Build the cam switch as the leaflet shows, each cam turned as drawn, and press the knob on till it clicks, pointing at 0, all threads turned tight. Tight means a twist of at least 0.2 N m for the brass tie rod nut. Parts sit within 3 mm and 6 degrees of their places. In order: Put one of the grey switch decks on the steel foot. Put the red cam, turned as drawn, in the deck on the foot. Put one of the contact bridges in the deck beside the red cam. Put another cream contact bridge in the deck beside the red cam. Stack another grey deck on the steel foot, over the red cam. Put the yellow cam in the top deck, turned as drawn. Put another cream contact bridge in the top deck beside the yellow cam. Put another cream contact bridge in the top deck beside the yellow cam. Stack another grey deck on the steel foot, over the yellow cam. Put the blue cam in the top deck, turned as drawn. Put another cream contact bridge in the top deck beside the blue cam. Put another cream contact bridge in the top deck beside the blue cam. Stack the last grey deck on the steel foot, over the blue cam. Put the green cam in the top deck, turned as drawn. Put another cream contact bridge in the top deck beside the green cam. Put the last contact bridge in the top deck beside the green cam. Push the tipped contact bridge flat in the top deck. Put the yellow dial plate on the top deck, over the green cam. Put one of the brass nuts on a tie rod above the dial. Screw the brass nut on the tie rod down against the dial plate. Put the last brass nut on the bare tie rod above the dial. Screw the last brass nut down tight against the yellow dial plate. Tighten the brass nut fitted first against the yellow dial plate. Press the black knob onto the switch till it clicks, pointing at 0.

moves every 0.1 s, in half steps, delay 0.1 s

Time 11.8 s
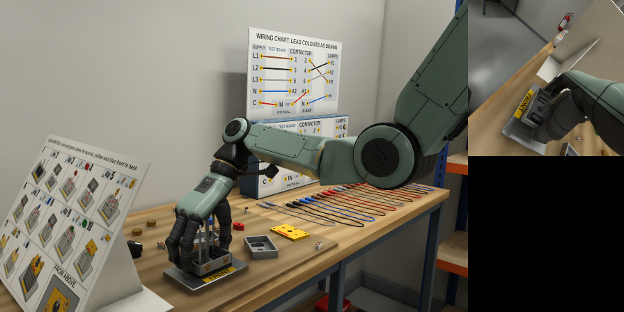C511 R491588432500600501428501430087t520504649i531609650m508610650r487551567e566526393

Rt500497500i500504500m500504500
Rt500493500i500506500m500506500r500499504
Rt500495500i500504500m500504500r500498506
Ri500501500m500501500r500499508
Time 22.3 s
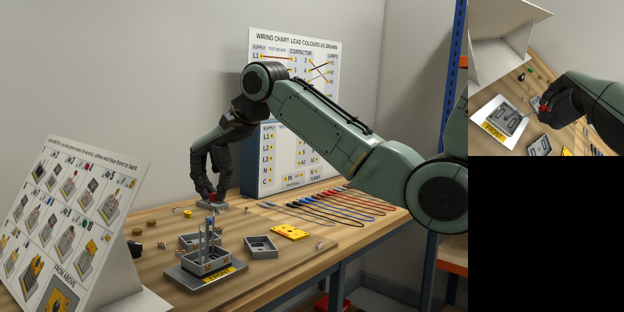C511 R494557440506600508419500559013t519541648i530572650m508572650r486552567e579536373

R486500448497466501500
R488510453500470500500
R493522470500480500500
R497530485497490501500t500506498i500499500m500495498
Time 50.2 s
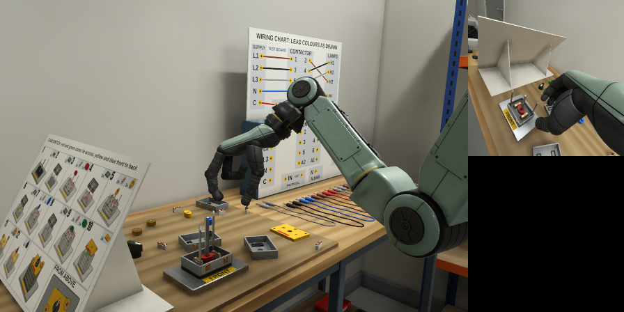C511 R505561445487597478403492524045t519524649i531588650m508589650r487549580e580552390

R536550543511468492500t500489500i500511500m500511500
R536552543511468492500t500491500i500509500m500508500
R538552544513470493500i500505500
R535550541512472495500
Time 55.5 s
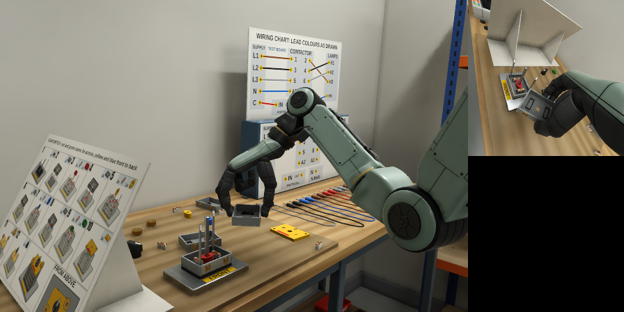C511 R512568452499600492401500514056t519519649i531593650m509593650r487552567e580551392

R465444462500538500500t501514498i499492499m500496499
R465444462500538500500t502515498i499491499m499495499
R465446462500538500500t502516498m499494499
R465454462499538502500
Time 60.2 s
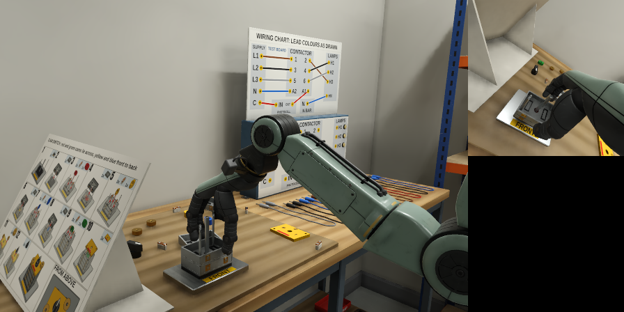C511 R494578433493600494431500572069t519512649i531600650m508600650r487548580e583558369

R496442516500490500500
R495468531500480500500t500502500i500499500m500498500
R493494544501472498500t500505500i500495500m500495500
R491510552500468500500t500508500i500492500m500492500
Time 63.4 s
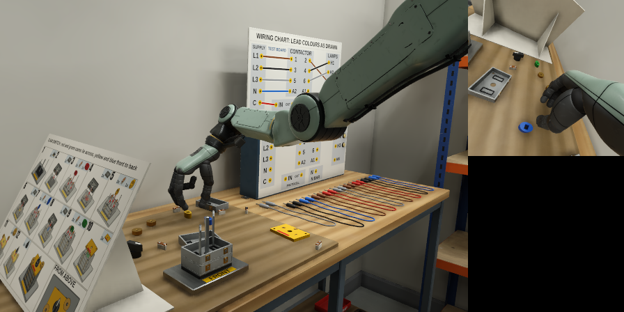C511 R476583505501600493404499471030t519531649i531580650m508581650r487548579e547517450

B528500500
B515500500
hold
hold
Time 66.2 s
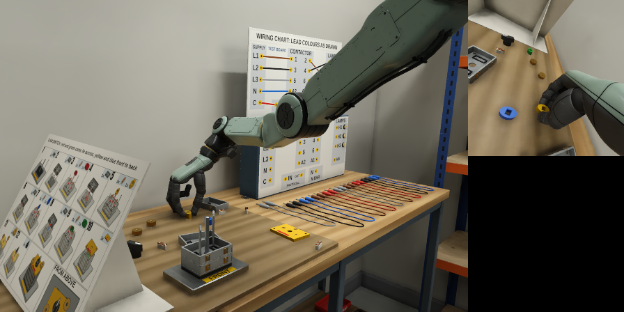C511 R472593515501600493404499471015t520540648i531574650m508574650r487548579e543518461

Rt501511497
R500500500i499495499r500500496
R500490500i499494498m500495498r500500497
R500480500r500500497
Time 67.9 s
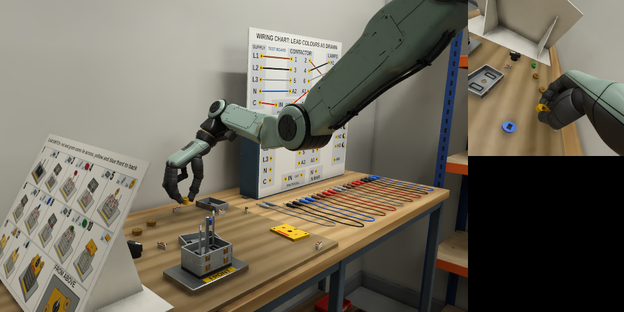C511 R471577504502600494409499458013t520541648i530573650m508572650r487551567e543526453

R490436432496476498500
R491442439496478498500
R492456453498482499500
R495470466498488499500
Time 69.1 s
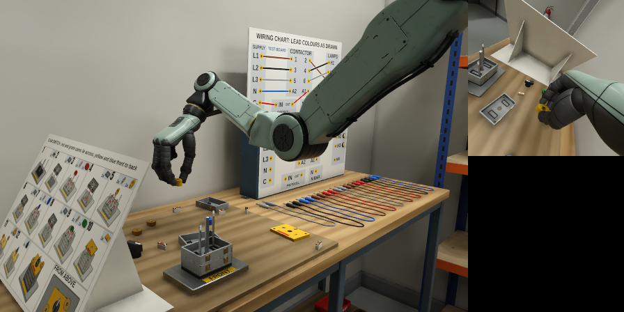C511 R469561485504600494420499439013t519541648i530573650m508572650r487551567e541527444

B458500500
B451500500
B446500500
B443500499
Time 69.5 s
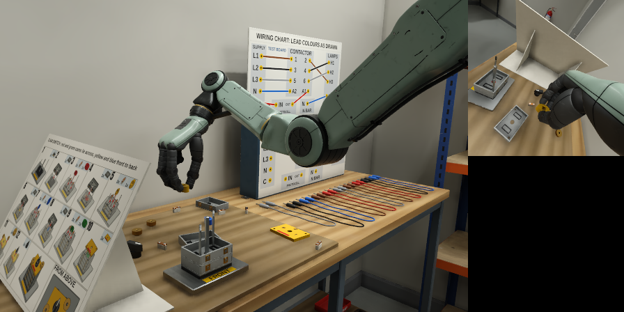C511 R476561469504600494420499439013t520541648i530573650m508572650r487551567e546527431

B444500499
B447500500
B452500500
Rt500509498 B459500500
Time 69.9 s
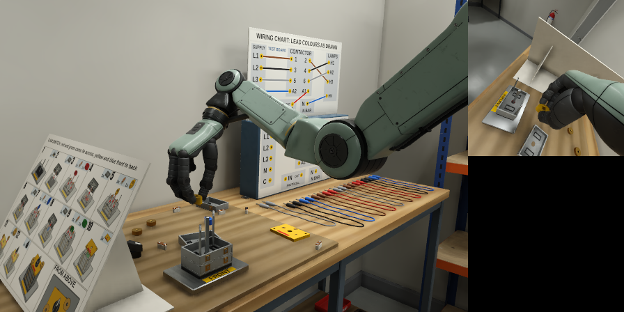C511 R486561447504600494420500440013t520541648i530573650m508572650r487551567e556528408

B468500500
B479500500
B490500500
hold
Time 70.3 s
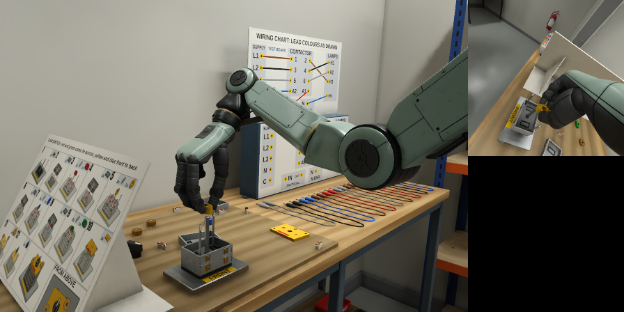C511 R491560433504600495420500440013t519541649i530573649m508572649r487551567e562528395

hold
hold
hold
hold
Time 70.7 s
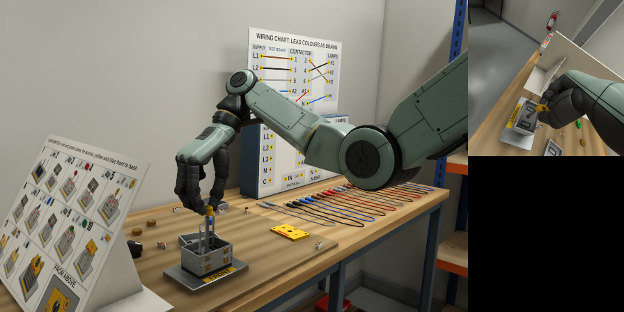C511 R491561433504600494420499440013t519541649i530573649m508572649r487551567e562528394

hold
hold
R500502500497500501500
R502502496
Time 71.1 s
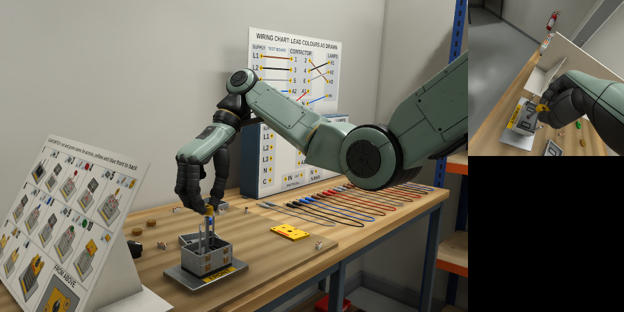C511 R491561433504600494420500440013t519541649i530573649m508572649r487551567e562528394

R503502495497500501500
R501502494496500500500
R500504496496500500500
R501508498497500501500
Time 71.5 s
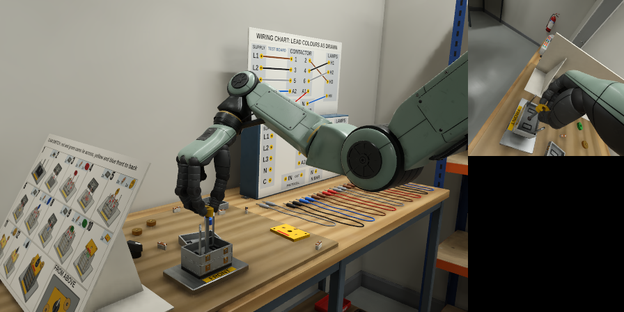C511 R491561432503600491420497440013t519541649i530573649m508572649r487551567e562528394

R501512498
R501510498
R500508500
hold
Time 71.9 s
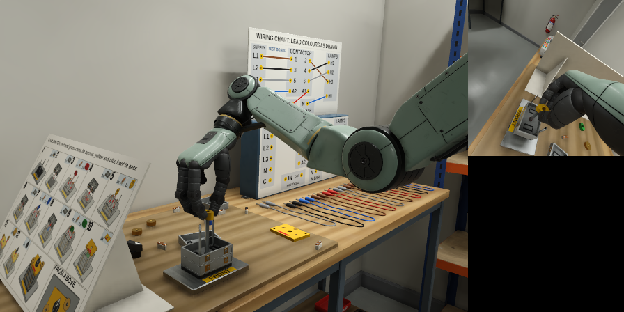C511 R492563431503599490420497440013t519541649i530573649m508572649r487551567e563528394

hold
hold
R500514500
R500532500
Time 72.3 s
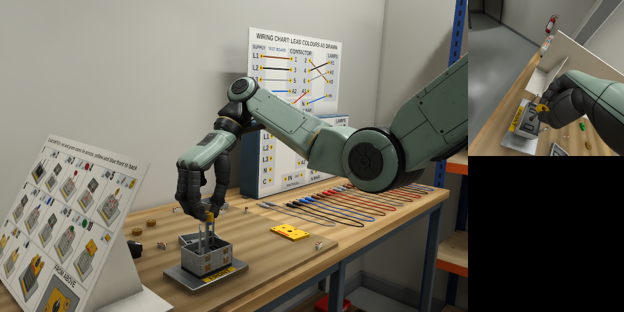C511 R492564431503599490420497440013t519541649i530573649m508572649r487551567e563529394

R499546502
R499552502
R499552502
R499546502t499510497
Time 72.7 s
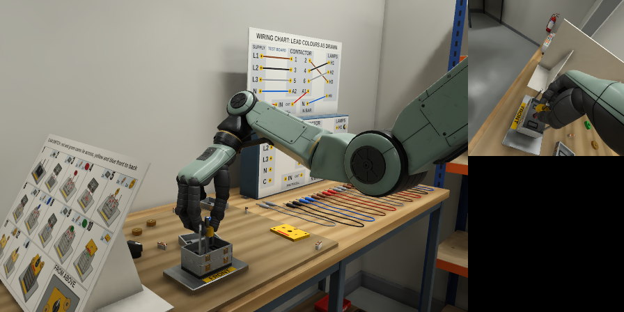C511 R492573431503599490420497440013t520541649i530573649m508572649r487551567e563530393

R499534502
R499522502t499507498i500496499m500497499
R499510502t500502500i500499500m500499500
Rt500499500i500501500m500501500
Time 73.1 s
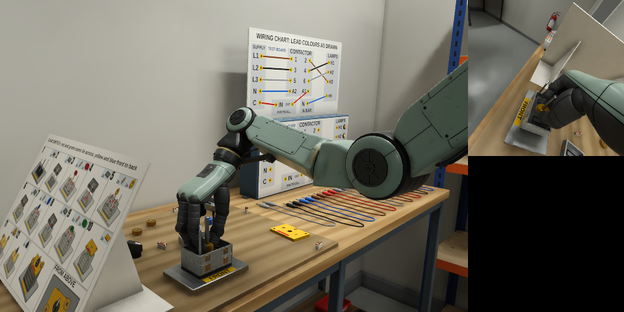C511 R492581431503599490420497440013t519541649i531573649m508572649r487551567e564530392

hold
R500500500t500499500i500501500m500501500
Rt500499500m500501500
Rt500497500i500503500m500503500
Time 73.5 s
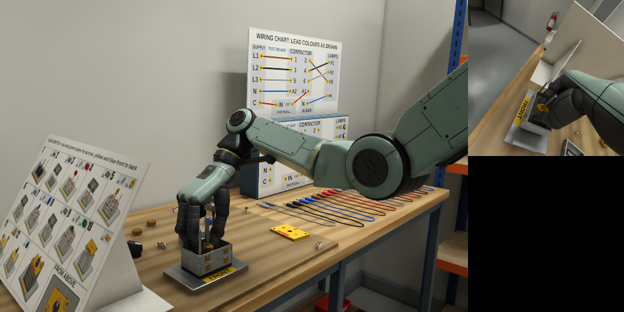C511 R491581432503599490420497440016t520540649i531575650m508573650r487551567e564531392

Rt500496500
Rt500496500
Rt500498500i500499500
Rt500500499
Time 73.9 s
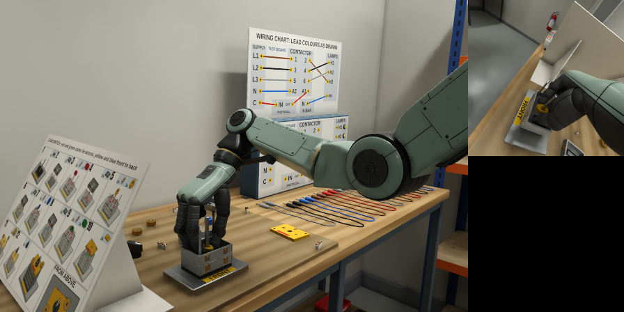C511 R491581432503599490420497440022t519535649i531577650m508576650r487551567e564531392

Rt500501500
Ri500499500
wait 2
R500482500
R500460500
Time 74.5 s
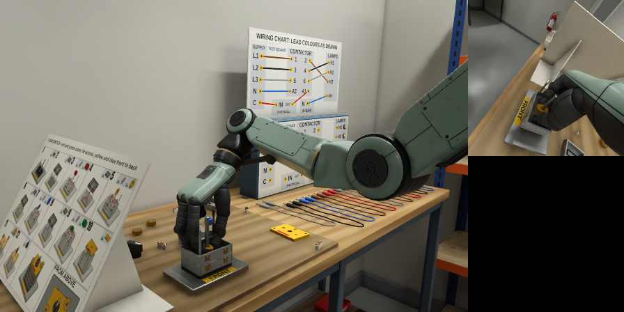C511 R491581432503599490420497440021t519536649i531576650m508576650r487551567e564531392

R500436500t500499500i500501500r500498505
R502422501r500497507
R504416502500504500500m500501500r500497508
R509418505497510501500t500498500i500502500m500502500r500499507
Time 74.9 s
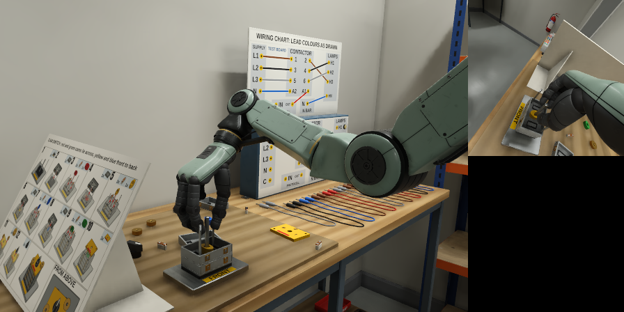C511 R492568432503600491420497440022t519536649i531576650m508576650r487549571e563529393

R518434509496518500500t500495500i500505500m500505500r500500505
R527456514496528498500
R532478516496532498500r500500502
R534494517496534500500
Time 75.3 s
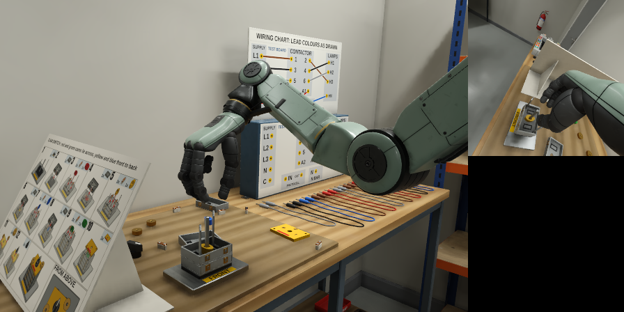C511 R495554433501599489413496451030t519532649i531580650m508581650r487548579e566530394

R534506517496536500500
R534514517496536500500
R534516517496534500500
R536518518496536500500
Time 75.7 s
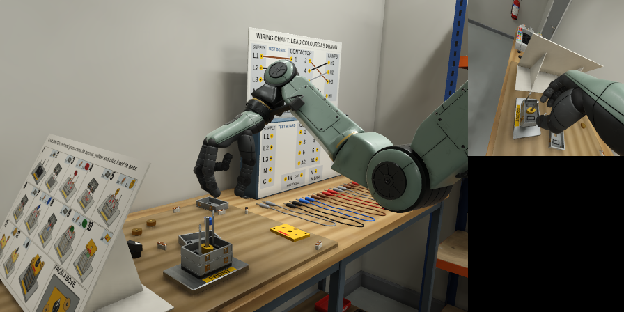C511 R503555438497599486402494480032t519531649i531581650m508581650r487548580e575538391

R535520516497536501500
R535520516497536501500
R535520516497536501500
R536520518497536501500
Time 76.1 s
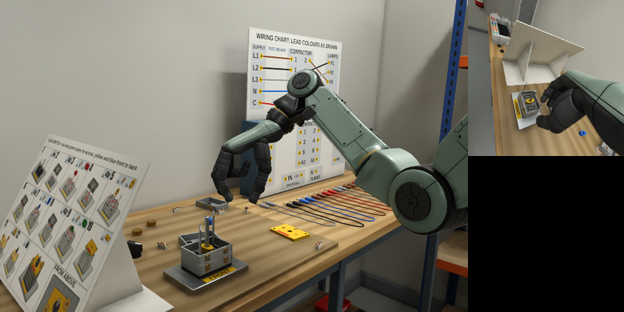C511 R510558441493598484400494504032t519531649i531581650m508581650r487548580e581542386

R536520518496536503500
R537520516496536503500
R535520516497536501500
R535518516499536502500
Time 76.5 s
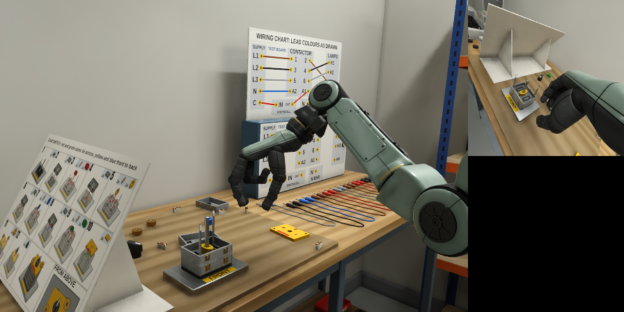C511 R517563445487598484405492532032t519531649i531581650m508581650r487548580e588548379

R535520516499536502500
R535520516499536502500
R535520516498534504500
R535520516498534504500
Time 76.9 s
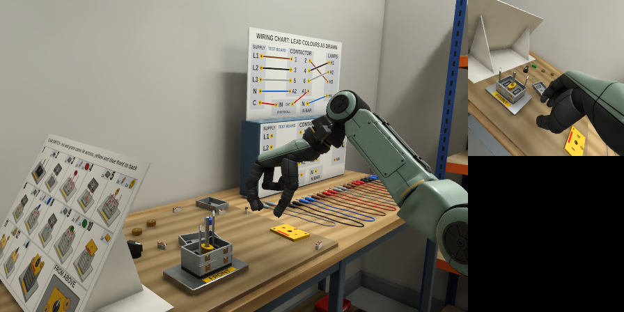C511 R526567449480597487420491559032t519531649i531581650m508581650r487548580e594553370

R535520516499536502500
R535518516499536502500
R535518516499536502500
R535520516498536504500
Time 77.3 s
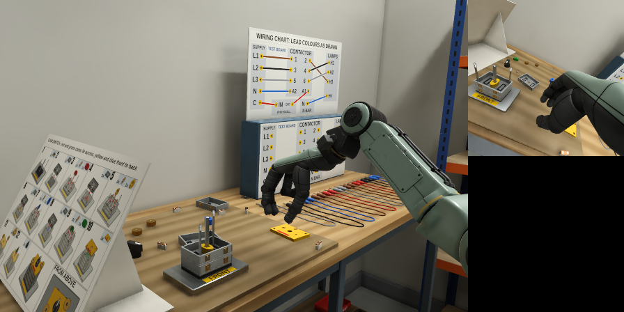C511 R532571452476597491436491577032t519531649i531581650m508581650r487548580e597555364

R533520515500536504500
R533520515501536503500
R534520513501536503500
R533520515501536503500
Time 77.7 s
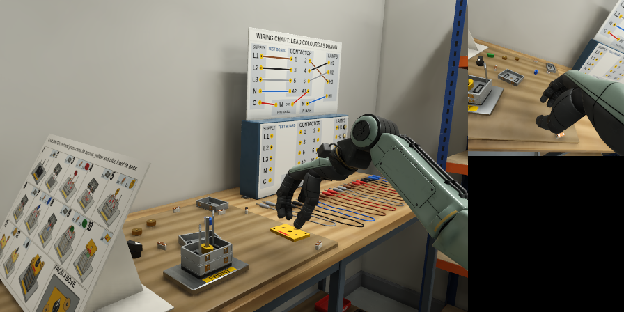C511 R540575456471596498460490591032t519531649i531581650m508581650r487548580e600557357

R535520516501536503500
R533520515501536503500
R533522515501536503500
R531522514501536503500
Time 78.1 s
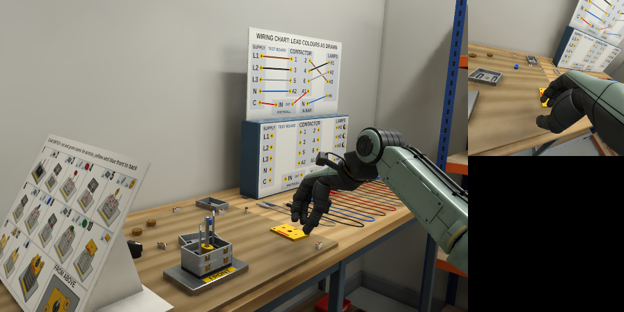C511 R547580460469595506487489599032t519531649i531581650m508581650r487548580e602559351

R532522512501534503500
R528522512502532501500
R520522508502524501500
R513522505502514501500
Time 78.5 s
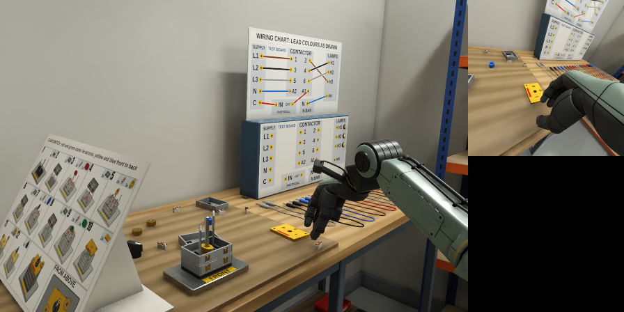C511 R554584463469594515513489599032t519531649i531581650m508581650r487548580e603559348

R507512504500508500500
hold
hold
hold
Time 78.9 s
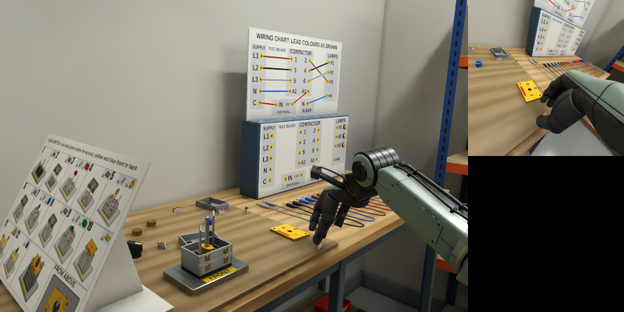C511 R556587464470594517520489597032t519531649i531581650m508581650r487548580e603559347

R499510497
R499520497500498500500
R499524497
R500518500
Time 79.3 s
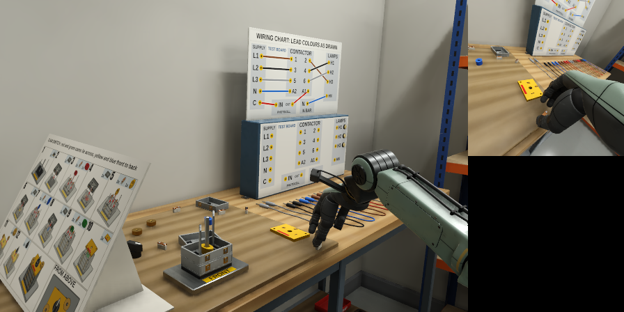C511 R556590464470594517519489597032t519531649i531581650m508581650r487548580e604559346

hold
R500502500
Rt500503500i500499500m500499500
Rt500506500i500496500m500495500
Rt500506500
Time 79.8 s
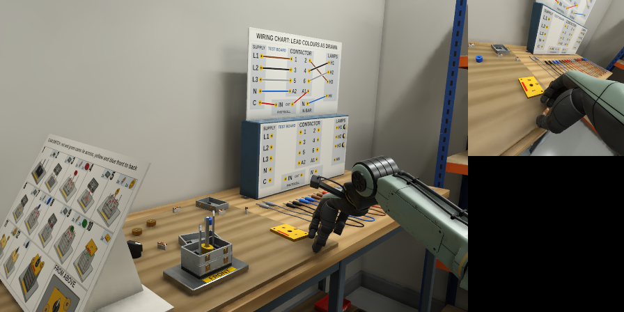C511 R556592464470594517519489597031t519531649i531581650m508581650r487548580e604559346

Ri500495500m500495500
Ri500499500m500499500
Rr500500498
Rt500502500i499500500m500499500
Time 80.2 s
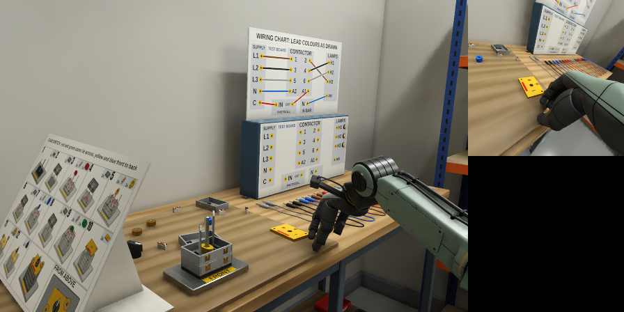C511 R556592464470594517519489597022t519536649i531577650m508577650r487548579e604559346

Rt500502499i500499500r500501498
R500498500t500502499r500501498
R500490500t500502499m500498499
R500480500
R500476500
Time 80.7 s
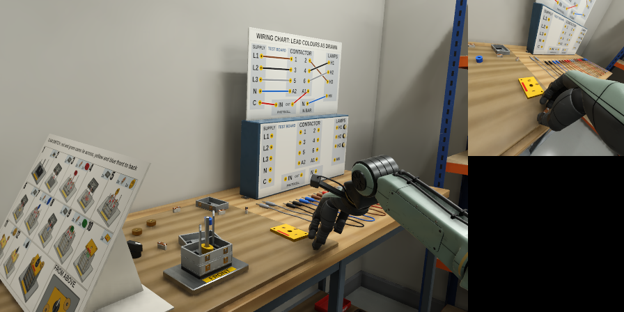C511 R556591464470594517519489597020t520537648i531576650m508577650r487549577e604559346

R500476500
R500484500
hold
hold
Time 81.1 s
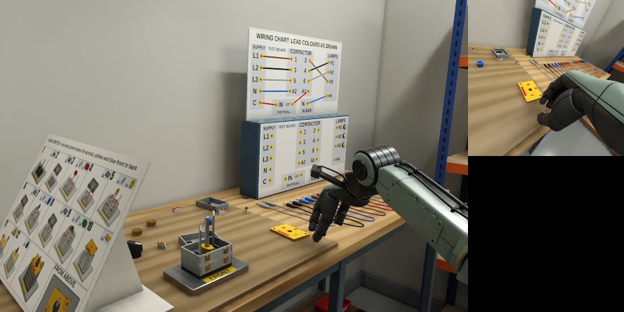C511 R556586464470594517519489597020t520537648i531576650m508576650r487549576e603559347

hold
B503500500
B512500500
B525500499
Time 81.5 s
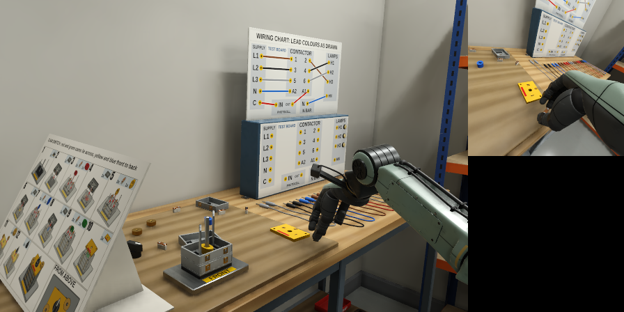C511 R555586464470594517519488597020t520537648i531576650m508576650r487549576e603559347

B537500499
B546500498
B551500498
B553500498
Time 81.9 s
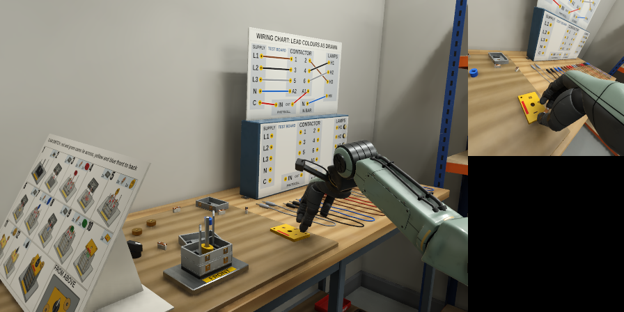C511 R548586483470594517520489597020t520537648i531576650m508576650r487549576e596559366

B551500498
B545500498
B536500499
B526500499
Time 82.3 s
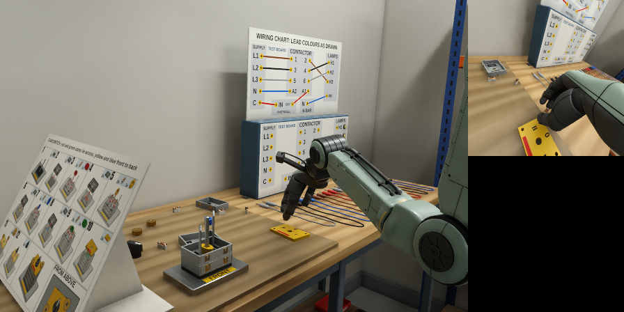C511 R542587501470594517520489597020t520537648i531576650m508576650r487549576e589559381

B513500500
hold
hold
hold
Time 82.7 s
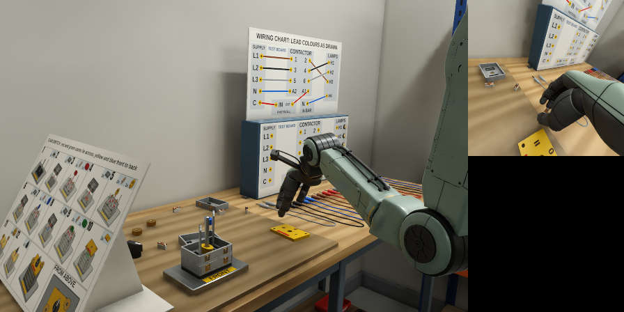C511 R540586505470594517520489597020t520537648i531576650m508576650r487549576e587559388

hold
hold
hold
hold
